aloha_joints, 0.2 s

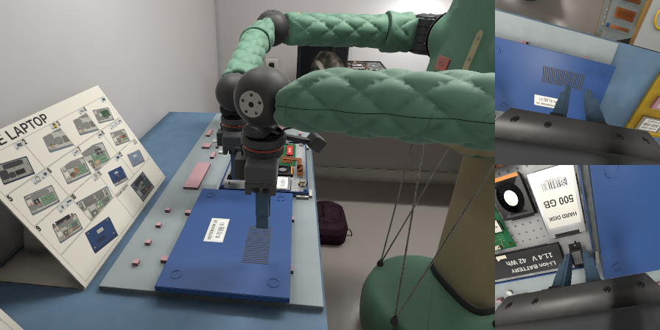R joints 94 14 -103 85 95 -78 -92, 814 121 58, 0 0 -100, 29 96 0, 21. L joints 96 59 -97 97 -88 87 20, 810 420 124, 0 0 -100, 30 95 0, 26. Torso joints 647. Base. Camera 921 911 467, -15 -89 -44, -98 18 -1
[1.673, 1.031, -1.699, 1.684, -1.528, 1.520, 0.344, 0.24, 1.647, 0.236, -1.792, 1.485, 1.654, -1.367, -1.609, 0.19, 0.647, 0.000, 0.000, 0.000]

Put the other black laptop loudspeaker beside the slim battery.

[1.673, 1.032, -1.699, 1.684, -1.528, 1.520, 0.343, 0.23, 1.642, 0.235, -1.794, 1.484, 1.648, -1.364, -1.606, 0.00, 0.647, 0.000, 0.000, 0.000]
